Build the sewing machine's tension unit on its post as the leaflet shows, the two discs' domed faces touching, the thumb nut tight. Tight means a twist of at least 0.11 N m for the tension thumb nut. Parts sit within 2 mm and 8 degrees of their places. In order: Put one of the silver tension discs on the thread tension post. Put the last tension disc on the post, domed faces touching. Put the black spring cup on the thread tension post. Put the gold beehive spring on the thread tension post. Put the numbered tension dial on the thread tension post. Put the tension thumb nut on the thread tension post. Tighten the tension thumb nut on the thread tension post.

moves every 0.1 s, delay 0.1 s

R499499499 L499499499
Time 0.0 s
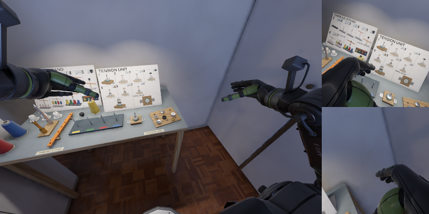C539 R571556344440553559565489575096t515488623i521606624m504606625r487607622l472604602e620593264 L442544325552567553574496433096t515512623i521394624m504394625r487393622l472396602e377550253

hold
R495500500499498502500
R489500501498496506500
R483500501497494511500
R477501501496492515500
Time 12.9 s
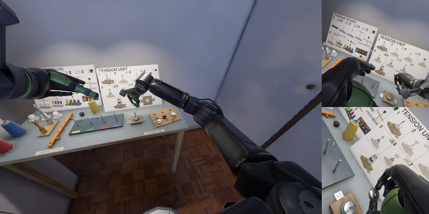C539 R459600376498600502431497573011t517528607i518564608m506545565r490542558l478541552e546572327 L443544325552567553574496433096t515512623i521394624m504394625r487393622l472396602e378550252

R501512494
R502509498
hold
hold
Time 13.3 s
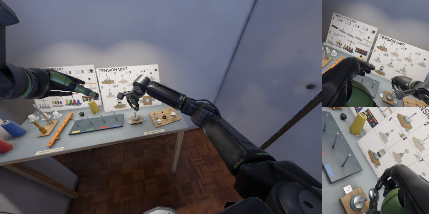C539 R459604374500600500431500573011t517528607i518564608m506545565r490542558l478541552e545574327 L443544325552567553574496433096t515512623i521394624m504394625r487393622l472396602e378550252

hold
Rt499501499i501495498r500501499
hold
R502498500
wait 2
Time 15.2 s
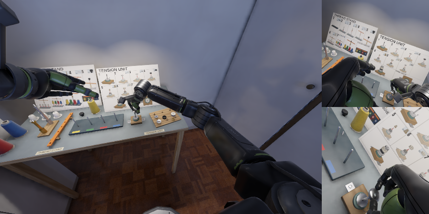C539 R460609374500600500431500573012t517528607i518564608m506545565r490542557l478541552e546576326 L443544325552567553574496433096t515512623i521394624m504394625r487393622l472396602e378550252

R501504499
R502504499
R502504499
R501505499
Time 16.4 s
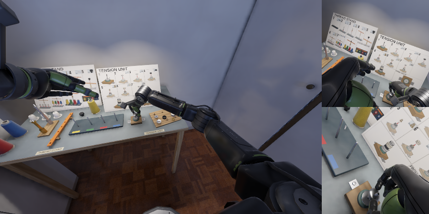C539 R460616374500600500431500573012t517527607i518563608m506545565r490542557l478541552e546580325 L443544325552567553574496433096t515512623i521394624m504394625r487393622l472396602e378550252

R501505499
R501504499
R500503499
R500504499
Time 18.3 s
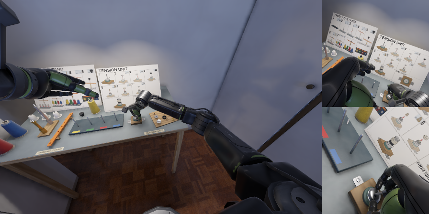C539 R460622374500600500431500573019t517522607i518568607m506544565r490542557l478541552e546583324 L443544325552567553574496433096t515512623i521394624m504394625r487393622l472396602e378550252

Rt499495500i498509500m500499507r500497504l500499503
Rt500500499i499501500m500500506r500498504l501498503
R501495499t501502499i500498500m500500504r500498503l501498503
R501488499r500500502l501499503
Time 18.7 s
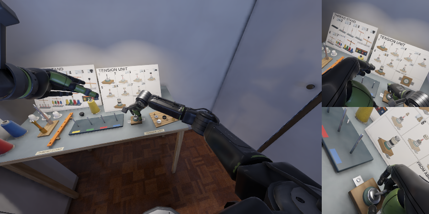C539 R460622374500600500431500573026t516518606i516575608m506543573r490539563l479539556e547583324 L443544325552567553574496433096t515512623i521394624m504394625r487393622l472396602e378550252

R501480500m500500502r500500502
R501472500
R503468499502500502500r500500502l500500501
R509469497505499505500r500501501l500500501e518492503
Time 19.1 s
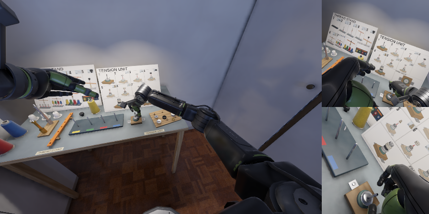C539 R460613374500600501431499573025t516519606i516575607m506543574r490539564l479539558e546580325 L443544325552567553574496433096t515512623i521394624m504394625r487393622l472396602e378550252

R519476496508497508500r500501501e534500500
R530485494510495511500e549510494
R537495493511494512500e557515488
R540501492511493513500
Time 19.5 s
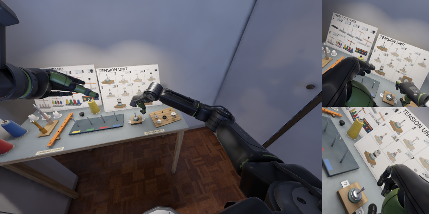C539 R471605372484598515429478567025t516519606i516575607m506543574r490540566l479539559e567581324 L443544325552567553574496433096t515512623i521394624m504394625r487393622l472396602e378550252

R541506491506492508500
R541510492499491499500
R537513495493492492500
R532517496491493488500
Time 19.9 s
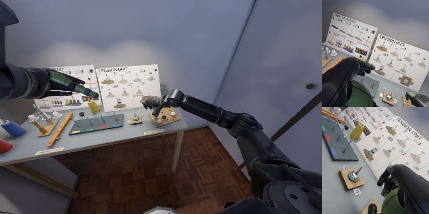C539 R487609370480597514422476557025t516519606i516575607m506543574r490540566l479539559e584582318 L443544325552567553574496433096t515512623i521394624m504394625r487393622l472396602e377550252

R525520496490494487500
R518522497491495487500
R512521498493496489500
R505516498496498494500
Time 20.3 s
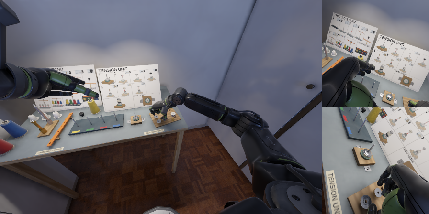C539 R497618368498600501415497553025t516519606i516575607m506543574r490540566l479539559e585580318 L443544325552567553574496433096t515512623i521394624m504394625r487393622l472396602e378550252

R501510499
R500504499500500499500
hold
hold
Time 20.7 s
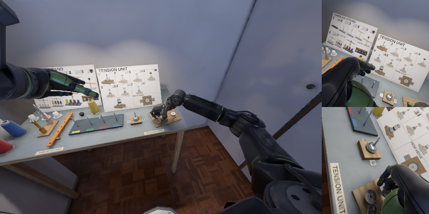C539 R497621368500600500415500552025t516519606i516575607m506543574r490540566l479539559e584581318 L443544325552567553574496433096t515512623i521394624m504394625r487393622l472396602e378550252

hold
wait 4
R499504500
R499509501
R499511500
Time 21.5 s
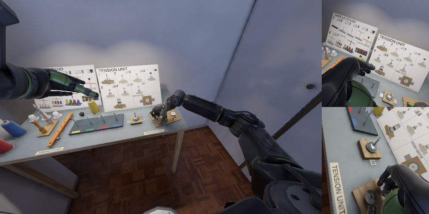C539 R497623369500600500415500552025t516519606i516575607m506543574r490540566l479539559e583582318 L443544325552567553574496433096t515512623i521394624m504394625r487393622l472396602e378550252

R499509499
R500505499
hold
hold
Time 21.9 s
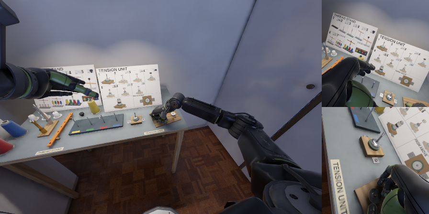C539 R497626369500600500415500552025t516519606i516575607m506543574r490540566l479539559e583583318 L443544325552567553574496433096t515512623i521394624m504394625r487393622l472396602e378550252

hold
Rt501504500i501495500
hold
Ri500495500
Ri500495500
Rt500503500i500495500
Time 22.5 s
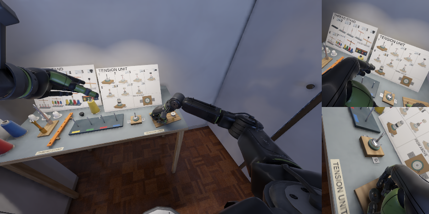C539 R497626369500600500415500552018t517523606i517569607m506543574r490540566l479539559e583583318 L443544325552567553574496433096t515512623i521394624m504394625r487393622l472396602e378550252

Ri501495500
Rt500503500i500495500
Rt500499500i500499500
Rt500502499i500498499m500500498r500500499l500501499
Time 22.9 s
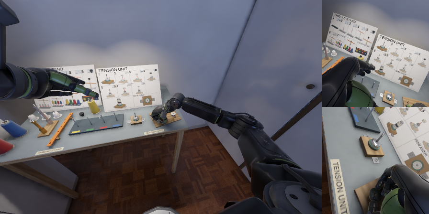C539 R497626369500600500415500552014t517525607i517564608m506543574r490540566l479539559e583583318 L443544325552567553574496433096t515512623i521394624m504394625r487393622l472396602e378550252

Rt500503498i500497498m500500497r500500497l501500497
Rt501505499i501496499m500500497l501500497
Rm500500497r500500497l501500497
Ri501496499m500500497r500500497l500500498
